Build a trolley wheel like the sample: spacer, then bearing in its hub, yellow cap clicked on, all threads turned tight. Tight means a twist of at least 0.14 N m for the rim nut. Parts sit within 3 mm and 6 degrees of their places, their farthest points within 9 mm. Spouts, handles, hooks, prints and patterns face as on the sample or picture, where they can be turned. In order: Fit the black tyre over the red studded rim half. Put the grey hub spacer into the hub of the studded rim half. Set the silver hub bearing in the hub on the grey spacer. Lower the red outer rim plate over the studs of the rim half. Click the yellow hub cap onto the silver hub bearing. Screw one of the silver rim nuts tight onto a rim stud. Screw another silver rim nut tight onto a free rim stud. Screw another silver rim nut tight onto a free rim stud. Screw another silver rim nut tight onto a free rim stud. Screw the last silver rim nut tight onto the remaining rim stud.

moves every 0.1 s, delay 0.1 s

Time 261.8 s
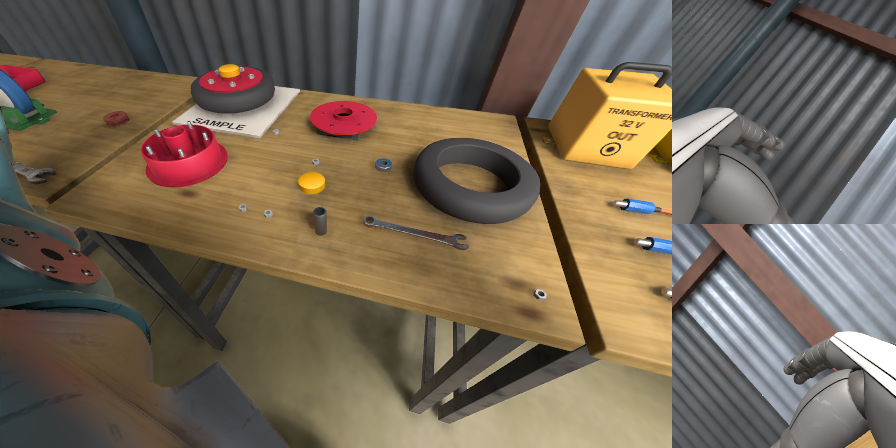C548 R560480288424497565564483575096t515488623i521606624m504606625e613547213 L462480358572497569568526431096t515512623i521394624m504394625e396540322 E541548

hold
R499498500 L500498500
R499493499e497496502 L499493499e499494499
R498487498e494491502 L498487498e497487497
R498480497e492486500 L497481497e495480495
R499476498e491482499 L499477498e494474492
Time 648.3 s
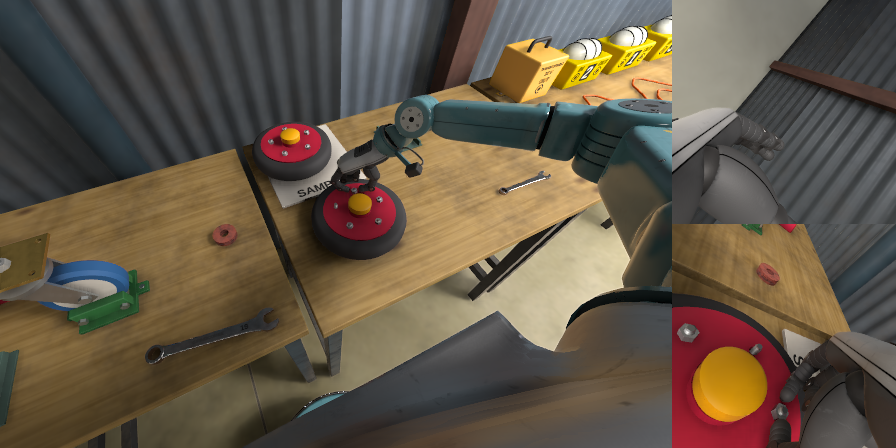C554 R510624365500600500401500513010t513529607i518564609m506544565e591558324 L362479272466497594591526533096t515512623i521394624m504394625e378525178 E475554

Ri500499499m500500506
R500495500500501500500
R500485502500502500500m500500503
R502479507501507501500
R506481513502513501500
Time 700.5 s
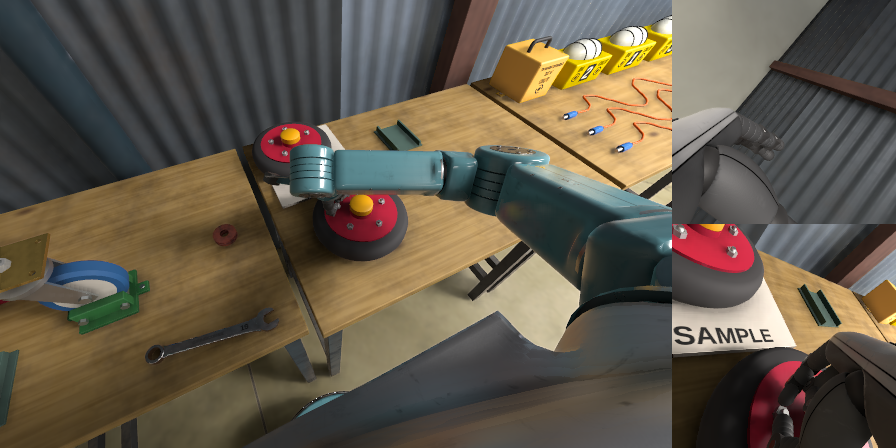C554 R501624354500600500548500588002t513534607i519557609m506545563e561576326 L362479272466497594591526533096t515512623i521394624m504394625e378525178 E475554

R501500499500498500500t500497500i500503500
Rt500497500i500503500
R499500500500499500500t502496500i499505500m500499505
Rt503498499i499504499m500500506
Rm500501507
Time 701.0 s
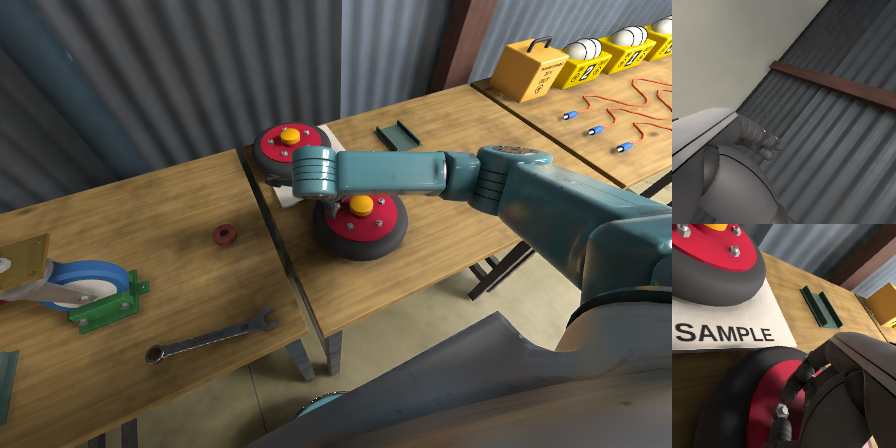C554 R501624353500600500546500589008t514530607i518562609m507544566e562576326 L362479272466497594591526533096t515512623i521394624m504394625e378525178 E475554

Rt503500500m500500506
Rm500499505
R500498500m500500502
R501490500500499500500m500500502
R502482501500496500500
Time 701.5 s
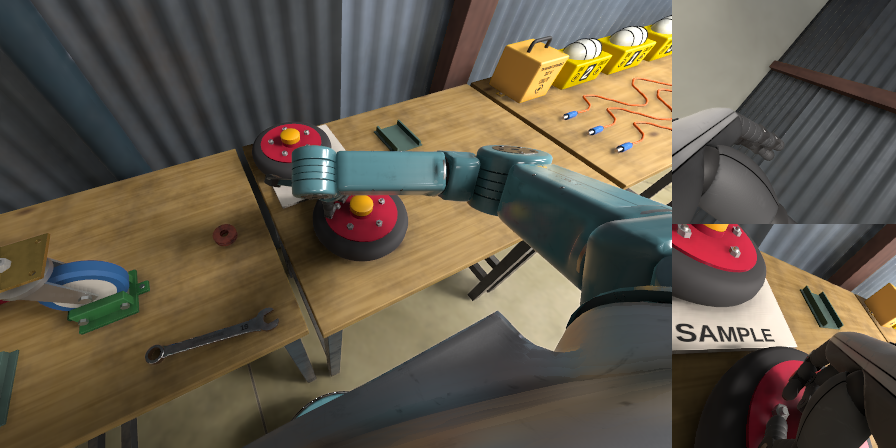C554 R501623353500600500546500589010t517529607i518564608m507544573e562576326 L362479272466497594591526533096t515512623i521394624m504394625e378525178 E475554

R505478501500491500500
R509478502500486500500i500501500e521483505
R511483502500483500500e526483503
R511487502500482500500e528485500
R512491502500482500500
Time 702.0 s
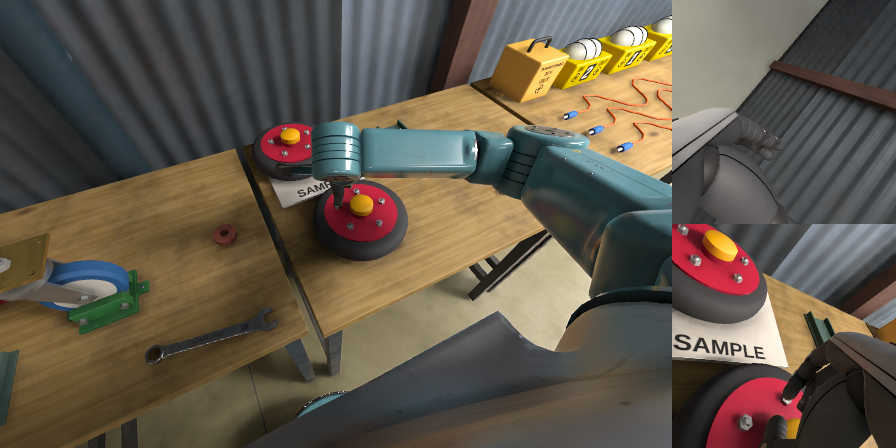C554 R505613354500600500526500597010t518529607i518565608m507543574e570570328 L362479272466497594591526533096t515512623i521394624m504394625e378525178 E475554

R513493502500482500500
R514496502500482500500
R514497503500482500500
R515498503499482500500
R516499503499482500500
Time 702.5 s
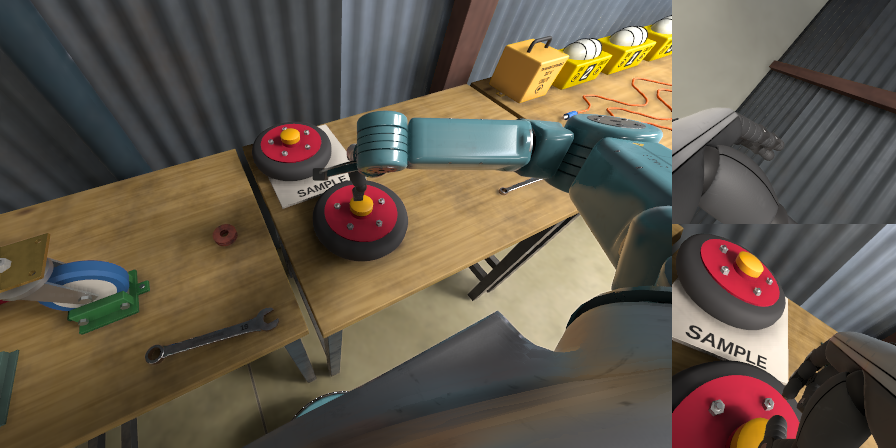C554 R511611355500600501493500600010t518529607i518565608m507543574e585564325 L362479272466497594591526533096t515512623i521394624m504394625e378525178 E475554

R515500503500482500500
R514502502500482501500
R513504502500482501500
R513505502500482500500
R513507502500482500500
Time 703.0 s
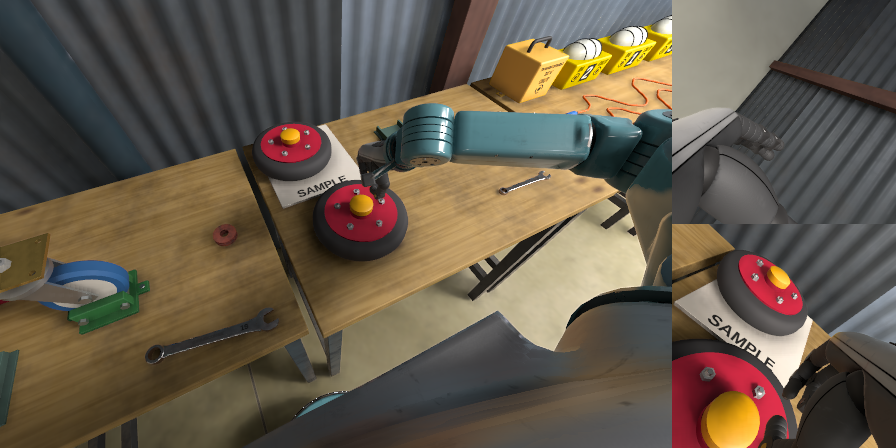C554 R519612357500600500462500592010t518529607i518565608m507543574e599559318 L362479272466497594591526533096t515512623i521394624m504394625e378525178 E475554

R512510502499482500500
R513513503499483500500
R513514503500484500500
R511513502500487500500
R507511501500491500500
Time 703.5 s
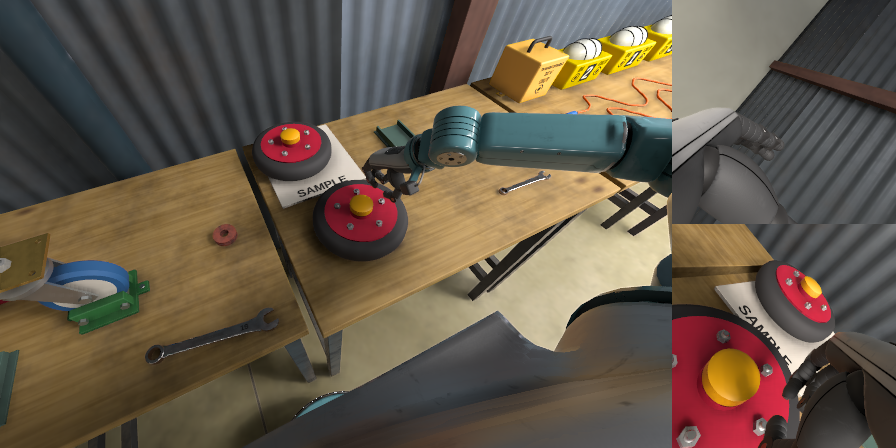C554 R525617358500600500435500576010t518529607i518565608m507543574e607555312 L362479272466497594591526533096t515512623i521394624m504394625e378525178 E475554

R504507501
hold
hold
hold
R499503497500506500500
R498506496500512500500
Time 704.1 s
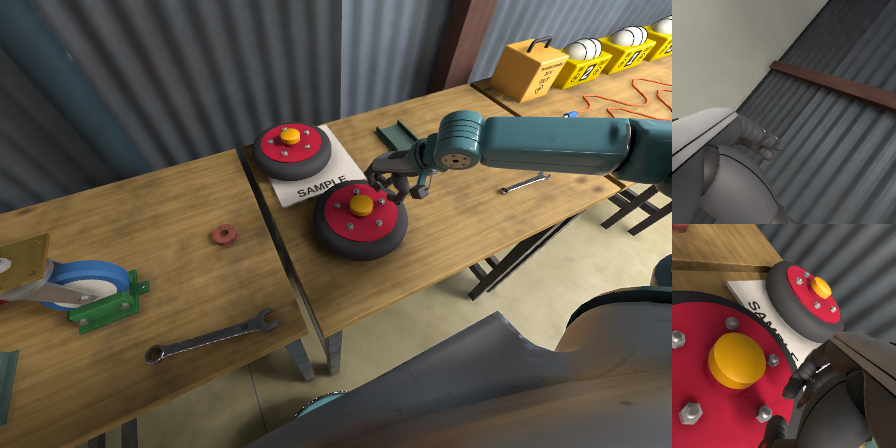C554 R527620358500600500431500573010t518529607i518565608m507543574e608555311 L362479272466497594591526533096t515512623i521394624m504394625e378525178 E475554

R498509497500510500500
R499511499
R500508500
hold
hold
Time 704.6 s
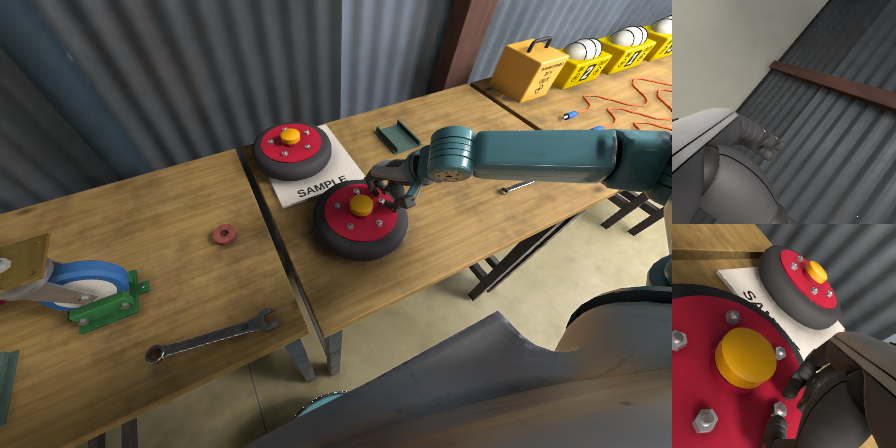C554 R526624357500600500440501580010t518529607i518565608m507543574e607557312 L362479272466497594591526533096t515512623i521394624m504394625e378525178 E475554

R499500500t500503500i500497500
R499500500500501500500t500505500i500495500
hold
Ri501495500
Ri501495500
R500501500500501500500t500501500i501495500
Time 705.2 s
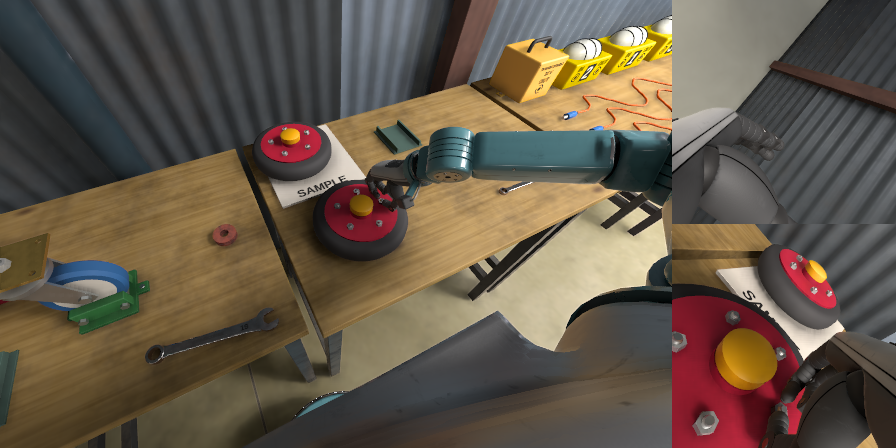C554 R526624357500600500441500581003t518534607i518561608m507543574e607558312 L362479272466497594591526533096t515512623i521394624m504394625e378525178 E475554

Rt500502500i500495500
Rt500498499i500499499
Rt501507495i501492495m500500498
R501501499500501500500t502515490i503485489m500500497
Rt503521487i505480485
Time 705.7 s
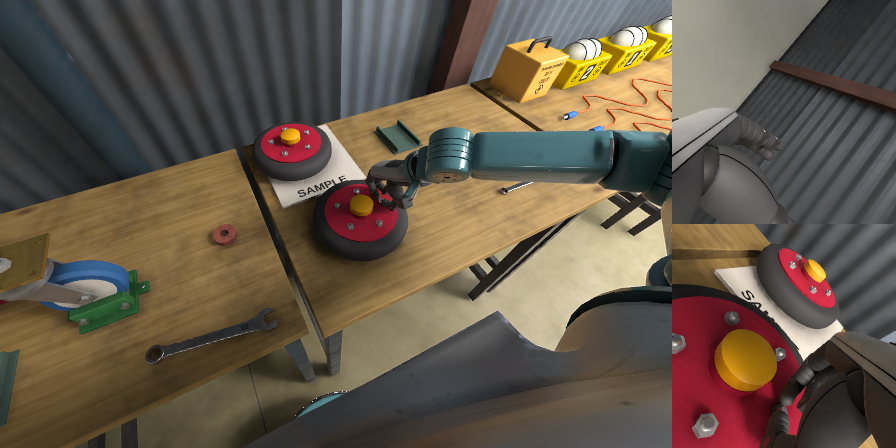C554 R526624357500600500442500581002t518534606i518558608m507543574e607558312 L362479272466497594591526533096t515512623i521394624m504394625e378525178 E475554

Rm500500497
Rt502521487i504478485m500500497
R500500500500501500500m500500497
Rt503521486m500500497
Rm500500497
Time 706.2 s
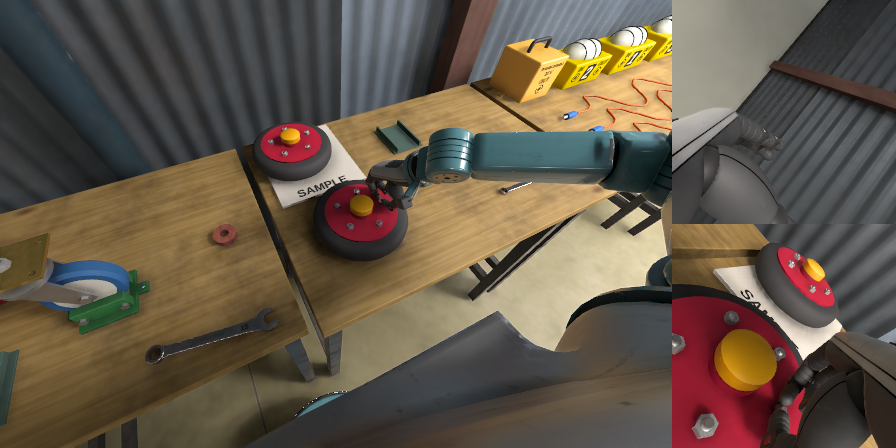C554 R526624357500600500443500582001t518534607i519557609m507544569e607558312 L362479272466497594591526533096t515512623i521394624m504394625e378525178 E475554

hold
Rm500500497
R501501500500501500500
hold
Rm500501498
R500501500
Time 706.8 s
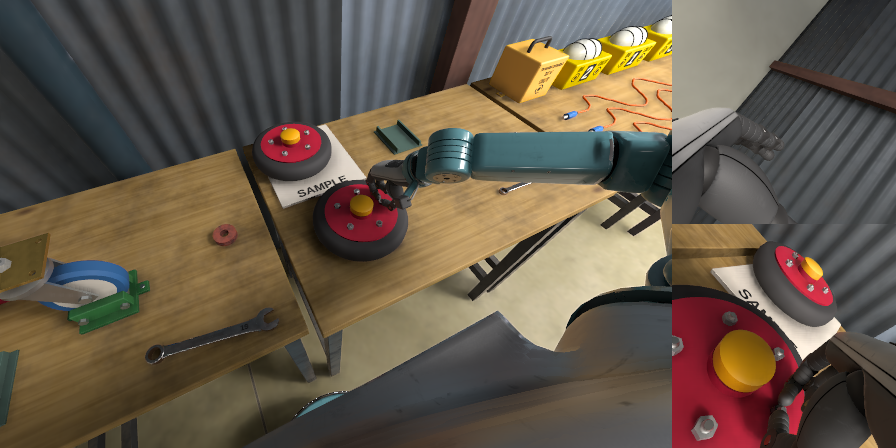C554 R526624357500600500444500583001t518534607i519557609m507544564e607558312 L362479272466497594591526533096t515512623i521394624m504394625e378525178 E475554

hold
R500501500500508500500e497500503
R501501500500523500500
R501501500500535500500
R501501500500540500500
R501501500501533500500
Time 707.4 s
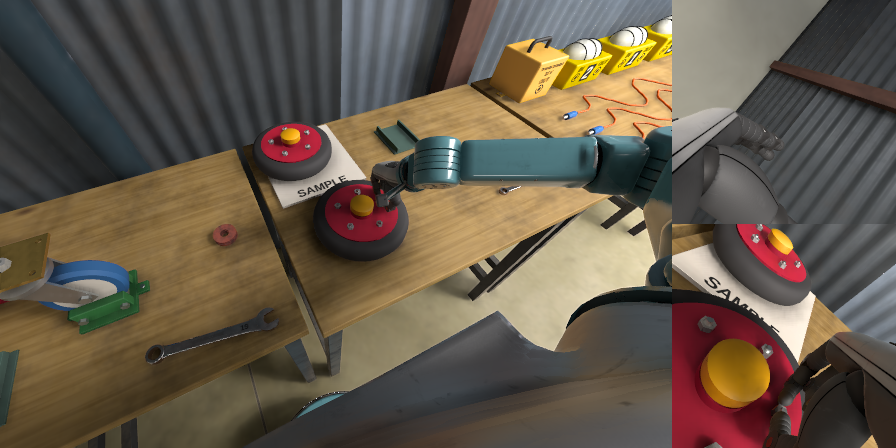C554 R526624357500600500475500597002t515534607i519557609m507545563e604560314 L362479272466497594591526533096t515512623i521394624m504394625e378525178 E475554

R501501500501518500500
hold
hold
R502501500500500500500t507517489i503483488
R502502499500499500500t503506497i501494497
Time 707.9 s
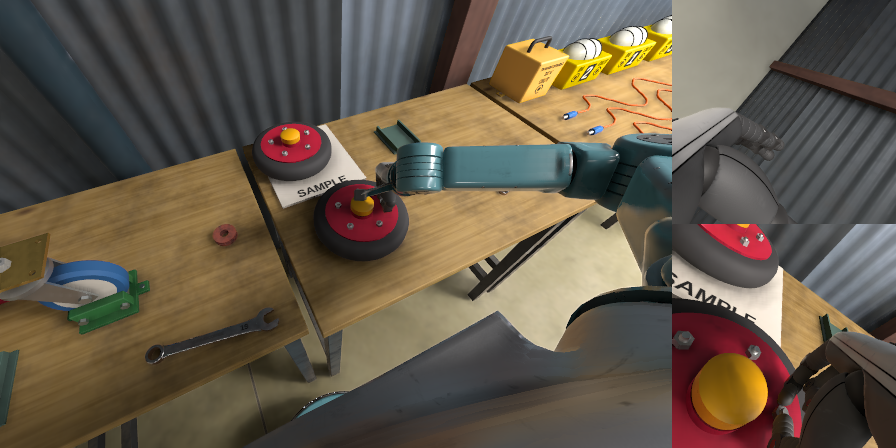C554 R526624357500600500497500600002t513534607i519558609m507545563e599565317 L362479272466497594591526533096t515512623i521394624m504394625e378525178 E475554

R502501499t500499500i500501500
R502501500499499500500t500498500
R501501500t500497500i500502500
R500500500500498500500t500497500i500503500
Rt501495500i499507500m500499503
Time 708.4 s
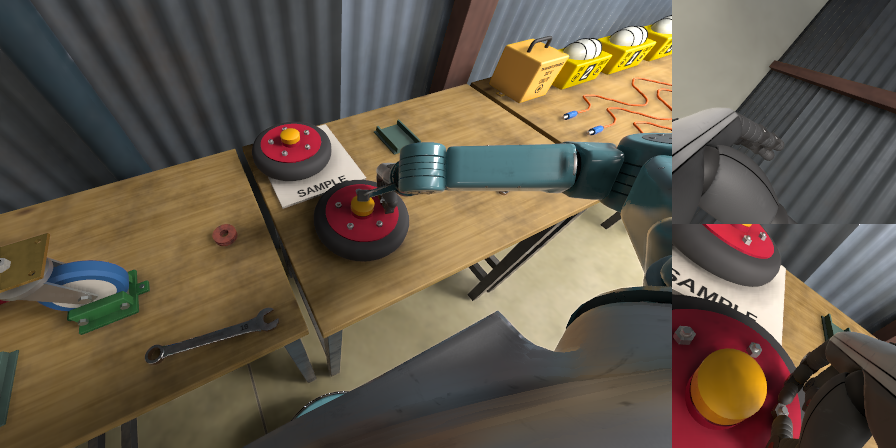C554 R527624356500600500495500600005t513532607i519559609m507545563e599564316 L362479272466497594591526533096t515512623i521394624m504394625e378525178 E475554

Rt503497500i499505499m500500506
Rt503499500i499503499m500500506
Rm500500506
Rt502501500m500499505
R500495500m500499504
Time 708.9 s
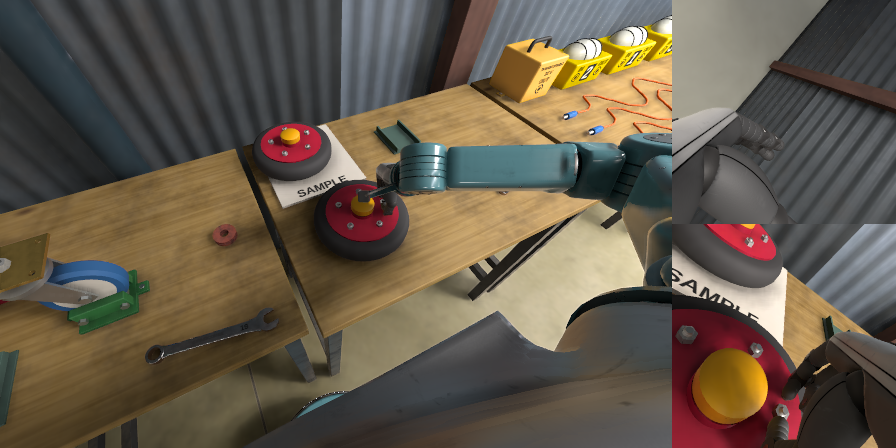C554 R527624356500600500493500600010t516530607i518564608m507544570e600564316 L362479272466497594591526533096t515512623i521394624m504394625e378525178 E475554

R499485500500498500500
R498479498500494500500m500500502
R495478496500488500500
R492481494500483500500t500499500i499501500
R491485493500482500500
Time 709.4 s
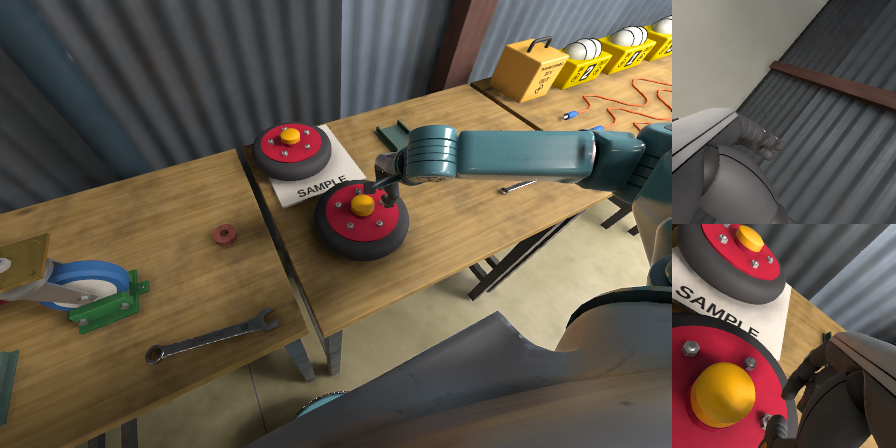C554 R525616355500600500482500598009t517530607i518564608m507543574e601561316 L362479272466497594591526533096t515512623i521394624m504394625e378525178 E475554

R491489493500482500500e507489498
R491492493500481500500
R490494492500481500500
R490496491500482500500
R489497491500482500500
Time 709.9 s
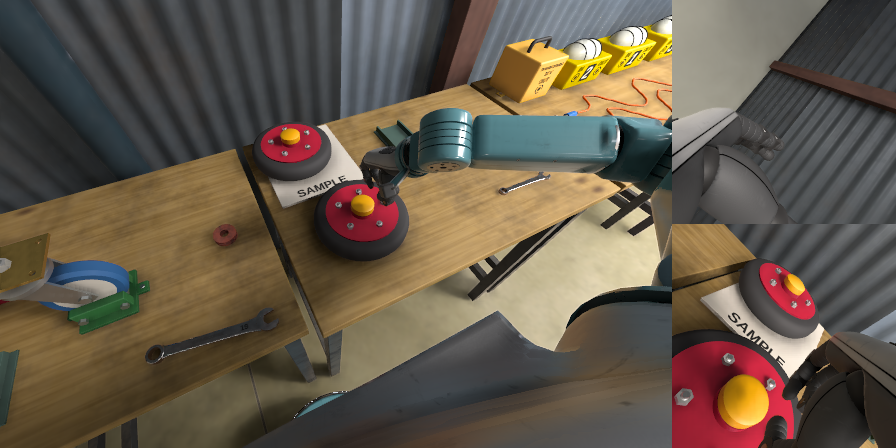C554 R520611351500600500450500587010t517529607i517565608m507543574e604556315 L362479272466497594591526533096t515512623i521394624m504394625e378525178 E475554

R489499491500481500500
R489501491499481500500
R490502492499482501500
R490502492500482501500
R490504493500482500500
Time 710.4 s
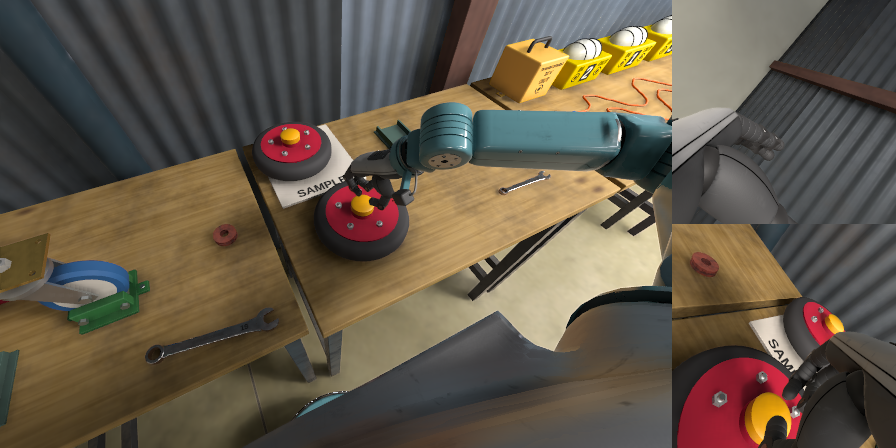C554 R515611347500600500425500566010t517529607i517565608m507543574e604556315 L362480272466497594591526533096t515512623i521394624m504394625e378525178 E475554

R490506493500481500500
R491508493500481500500
R491510492500482500500
R490513492500483500500
R491514493500485500500
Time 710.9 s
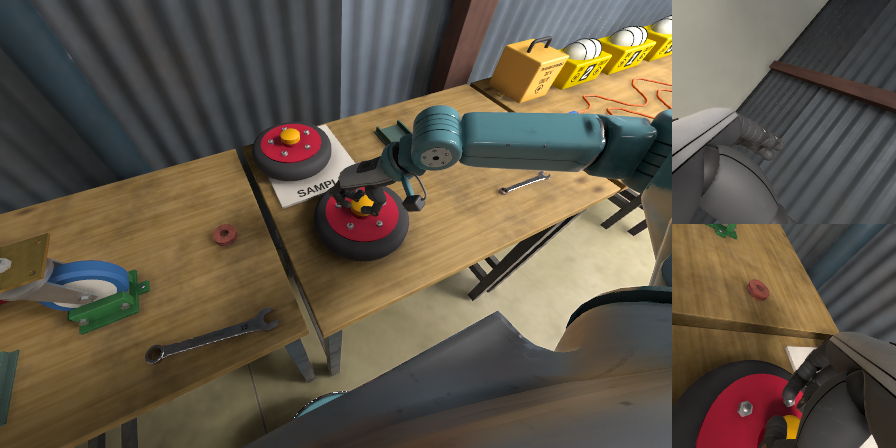C554 R510615343500600500407500538010t517529607i517565608m507543574e602557316 L362479272466497594591526533096t515512623i521394624m504394625e378525178 E475554

R494513494500489500500
R496509496500493500500
hold
hold
R500500500
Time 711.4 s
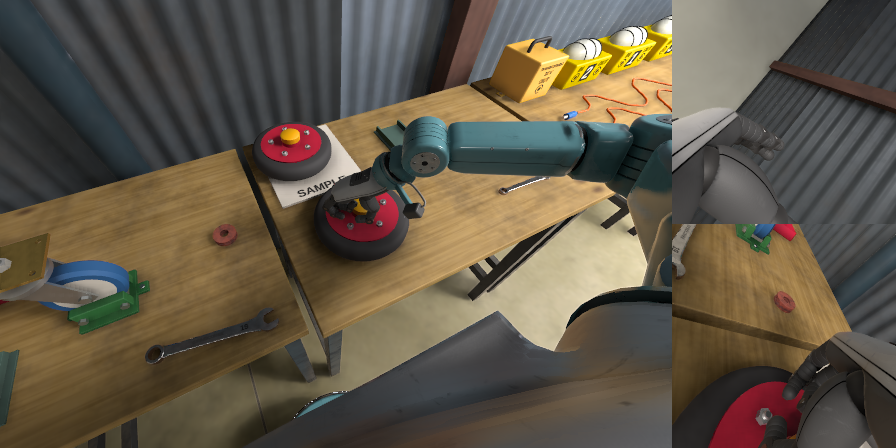C554 R507619341500600500403500524010t517529607i517565608m507543574e599559318 L362479272466497594591526533096t515512623i521394624m504394625e378525178 E475554

hold
R500501500500501500500
R500501499500506500500e501498500
R501502499500512500500
R501502499500515500500
R501503499500515500500
R501503499500515500500
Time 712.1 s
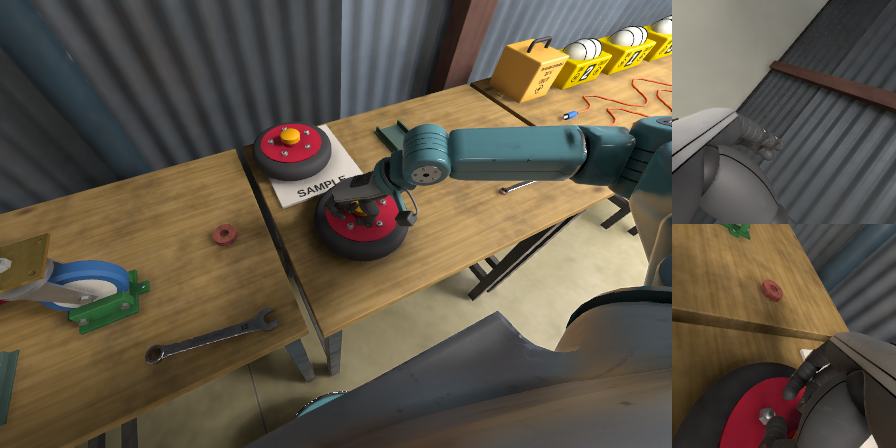C554 R508620340500600500408500540010t517529607i517565608m507543574e600560317 L362479272466497594591526533096t515512623i521394624m504394625e378525178 E475554

R501505498500513500500
R500508499500508500500
R500509499
R500507500
hold
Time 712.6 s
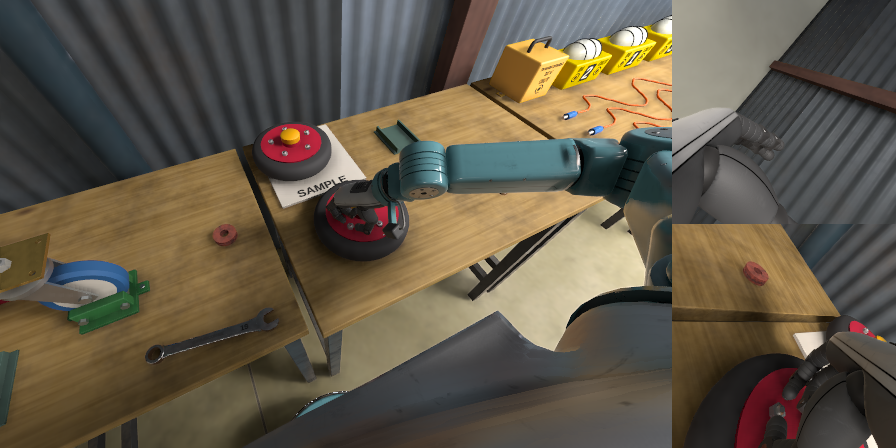C554 R508624340500600500415500553010t517529607i517565608m507543574e600563317 L362479272466497594591526533096t515512623i521394624m504394625e378525178 E475554

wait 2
Rt500505500i501494500
R500500500500499500500
hold
Ri500494500
R500500500500501500500i500494500
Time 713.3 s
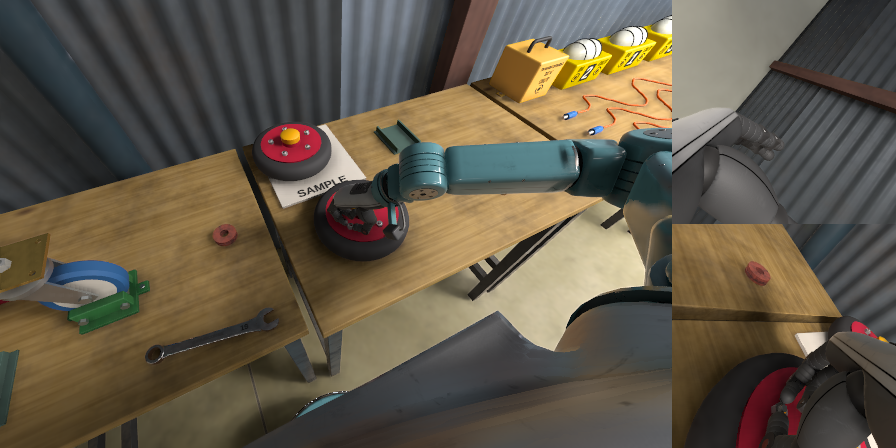C554 R508624340500600500415500552003t517533607i518560608m507543574e599563317 L362479272466497594591526533096t515512623i521394624m504394625e378525178 E475554

Rt500501500i500497500
Rt500498499
Rt501507495i502491494m500500498
R500501499500501500500t502515491i504484489m500500497
Rt503521487i505479483m500500497
Ri505479484m500500497
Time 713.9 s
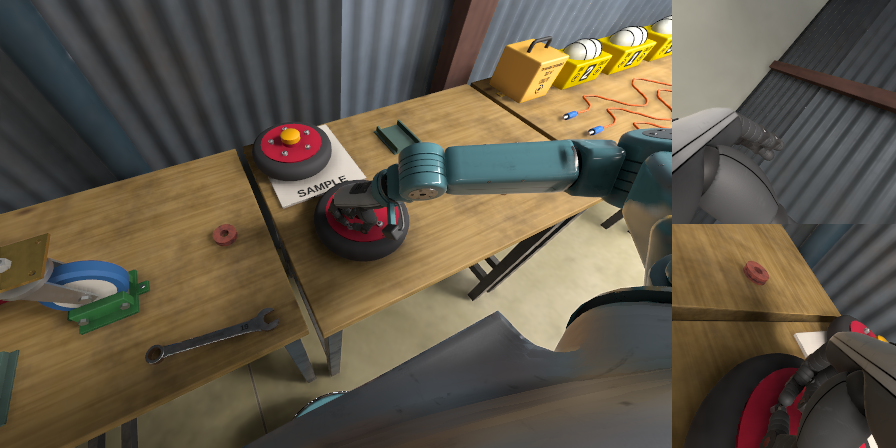C554 R508624340500600500416500554002t517534606i518557609m507543573e599563317 L362480272466497594591526533096t515512623i521394624m504394625e378525178 E475554

Rt503521487i505477483m500500497
Rm500500497
R500501499500501500500m500500497
hold
Rm500500497
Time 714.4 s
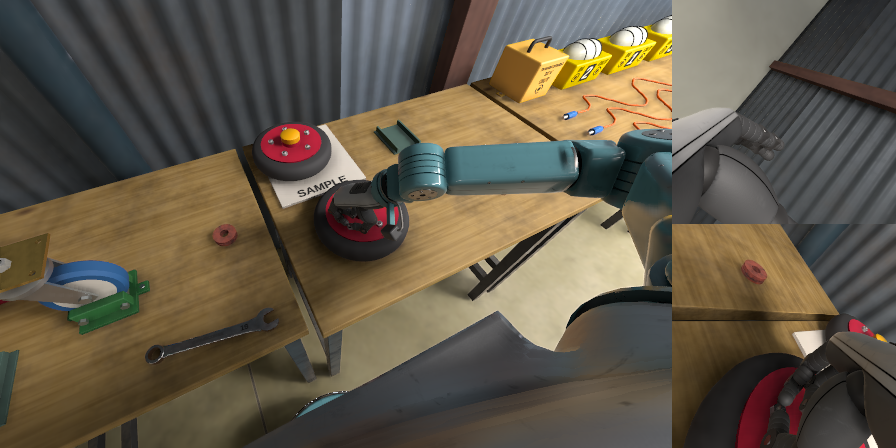C554 R508624340500600500416500555001t518534606i519557609m507543568e599563317 L362480272466497594591526533096t515512623i521394624m504394625e378525178 E475554

hold
Rm500500497
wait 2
R501502499500511500500m500501498
R501502499500522500500
R501501499500527500500
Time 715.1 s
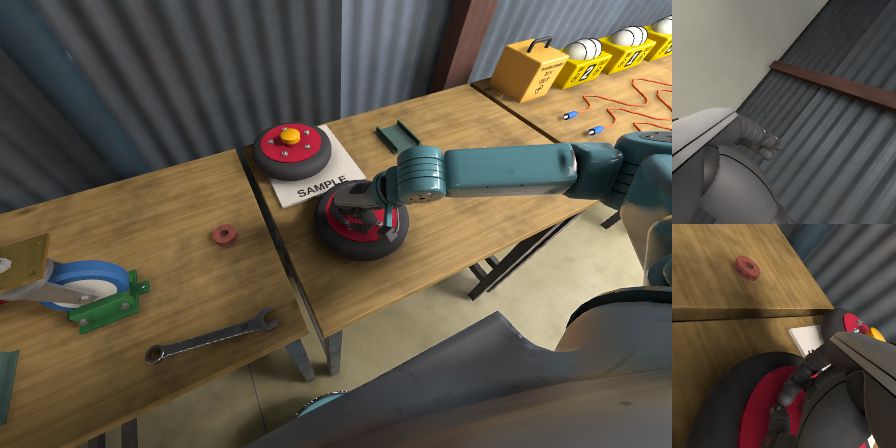C554 R508624340500600500422500563001t517535606i519557609m507544563e599564317 L362480272466497594591526533096t515512623i521394624m504394625e378525178 E475554

R501501499500526500500
R501502500500517500500
hold
hold
hold
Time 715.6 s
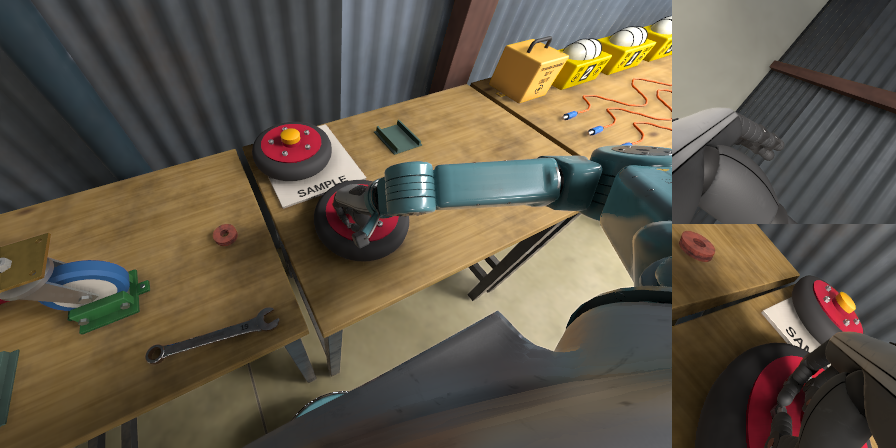C554 R508624340500600500443499582002t515534607i519558610m507544563e595569317 L362480272466497594591526533096t515512623i521394624m504394625e378525178 E475554

R500500500500500500500
hold
Rt507521485m500501500
hold
Rt506519488i504480485
R501501500t502508496i501491495
R501502500t500499500i500501500m500499500
R501502500499500500500
Rt500498500i500502500
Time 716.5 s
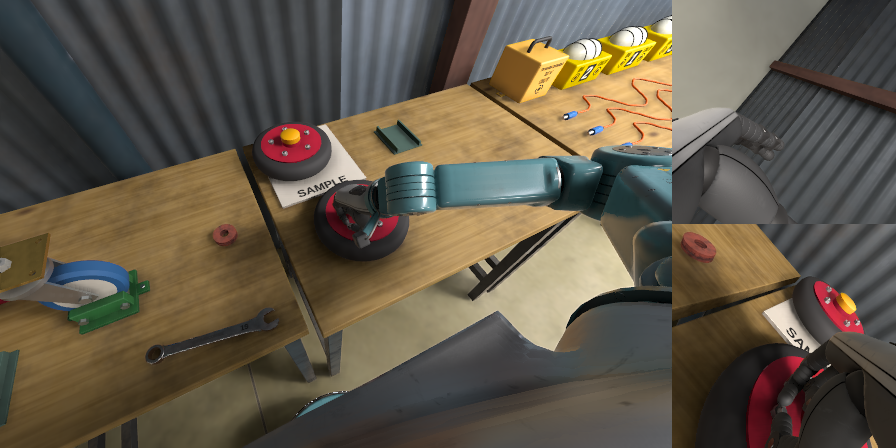C554 R508624340500600501442499582002t514534607i519558610m507545563e596569317 L362480272466497594591526533096t515512623i521394624m504394625e378525178 E475554

R501500500500499500500t500497500i500503500
Rt500495500i500505500m500500501
R500500500500499500500t501496500i499506499m500499505
R499500500500499500500t502498500i499504498m500498507
Rm499499508
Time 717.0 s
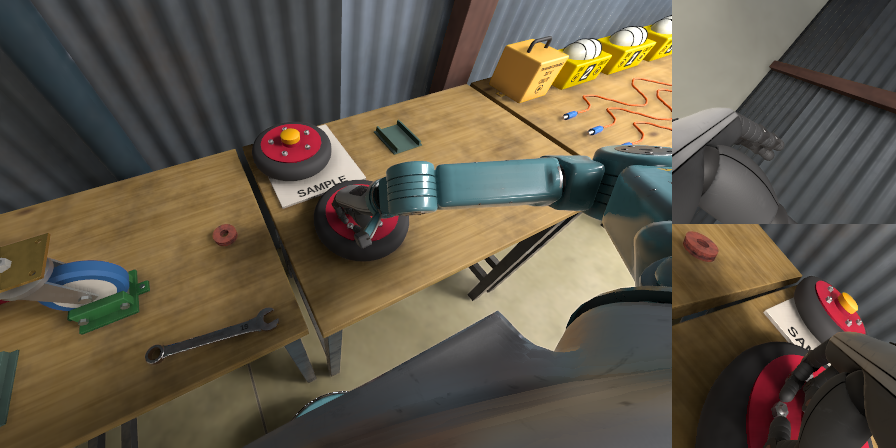C554 R508624340500600500441500581009t515530606i519563610m507544564e596569317 L362479272466497594591526533096t515512623i521394624m504394625e378525178 E475554

Rt502501500i500500499m499500506
Rm500501504
R500496500i500499500m500501503
R500486500
R500474500
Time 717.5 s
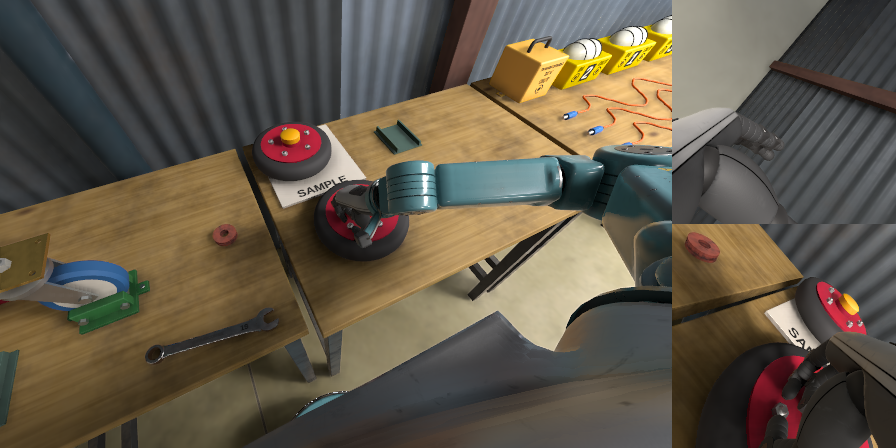C554 R508624340500600500441500580009t517530606i518565608m506543573e596569317 L362479272466497594591526533096t515512623i521394624m504394625e378525178 E475554

R500462500
R501455500t500495500i499505500
R500453500t499489500i498510500
R500457500t498485502i497515502
R500466500t497483510i498517510
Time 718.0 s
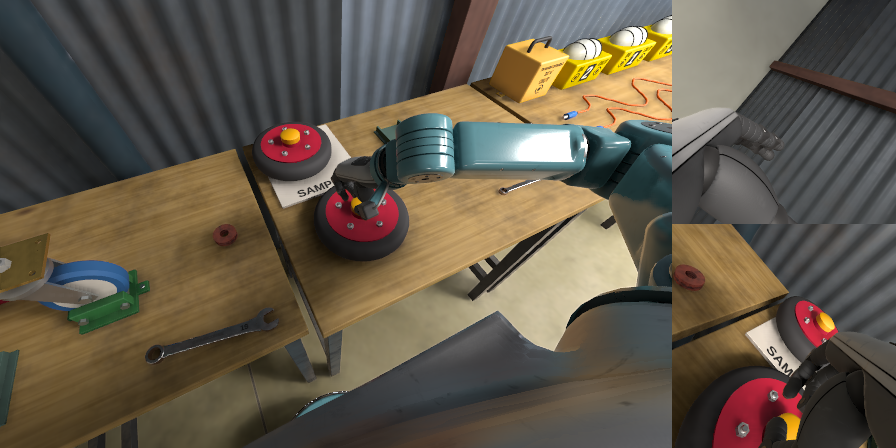C554 R508605340500600500441500580015t517526606i517568608m506544574e596562319 L362479272466497594591526533096t515512623i521394624m504394625e378525178 E475554

R500477500t498485515i499515517
Rt502483515i500516514
Rt503481509i500517507
R500500500t501484503i500516500
Rt499490499
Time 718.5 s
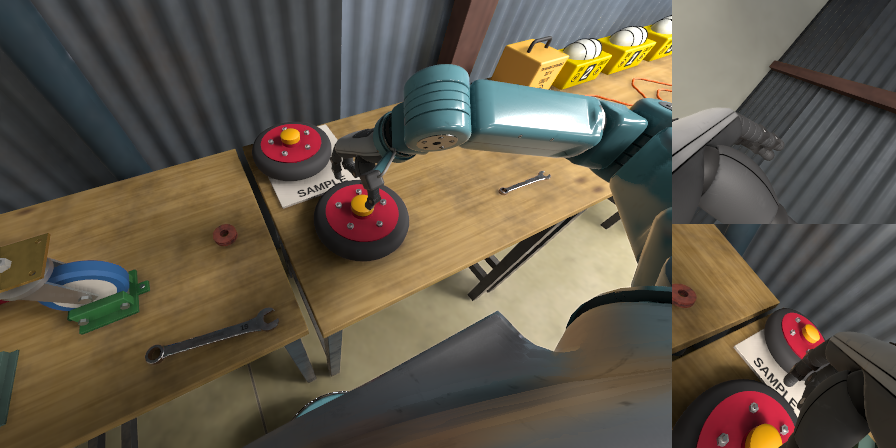C554 R508594340500600500441500580055t517499624i515596625m506544574e595558321 L362480272466497594591526533096t515512623i521394624m504394625e378525178 E475554

Rt498494498
Rt499497499
hold
hold
hold
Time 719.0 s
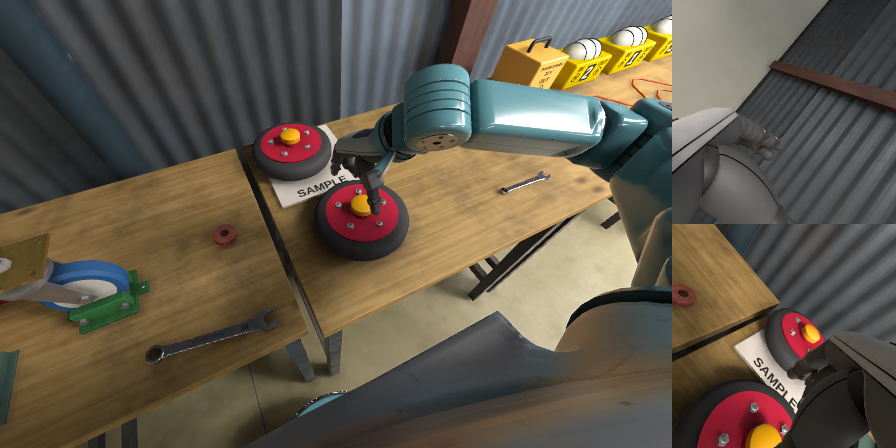C554 R508594340500600500441500580071t515488623i515604624m506544574e595558321 L362479272466497594591526533096t515512623i521394624m504394625e378525178 E475554

hold
hold
hold
hold
hold
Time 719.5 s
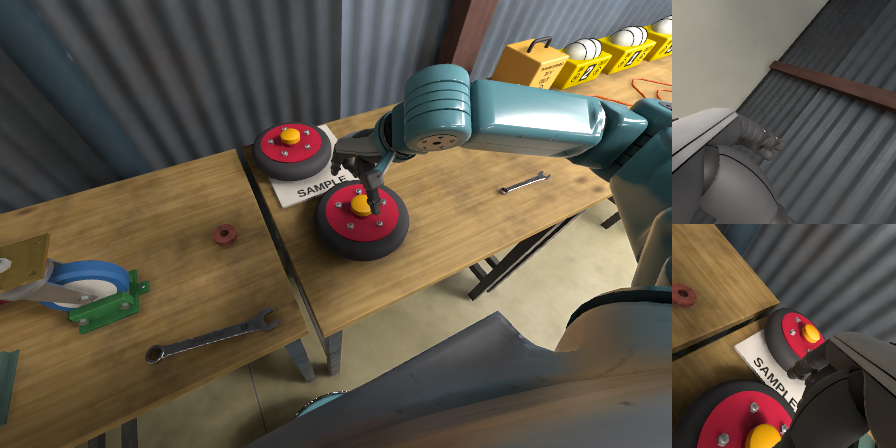C554 R508594340500600500441500580071t515488623i515604624m506544574e595558321 L362479272466497594591526533096t515512623i521394624m504394625e378525178 E475554

hold
hold
hold
hold
hold
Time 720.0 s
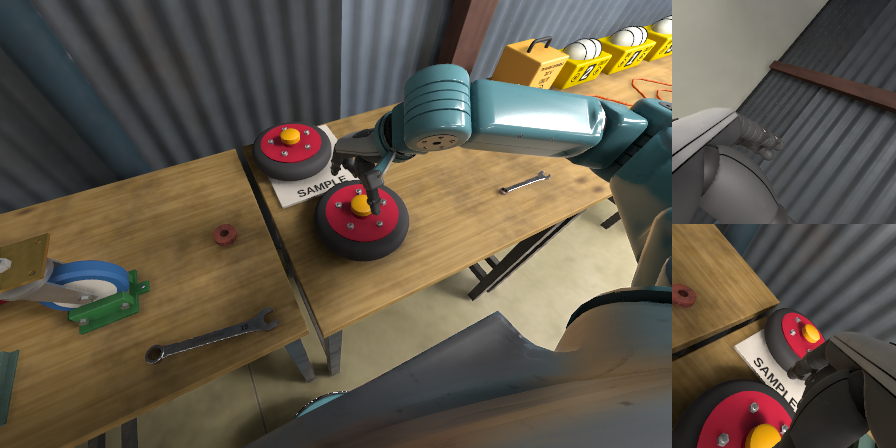C554 R508594340500600500441500580071t515488623i515604624m506544574e595558321 L362479272466497594591526533096t515512623i521394624m504394625e378525178 E475554

done
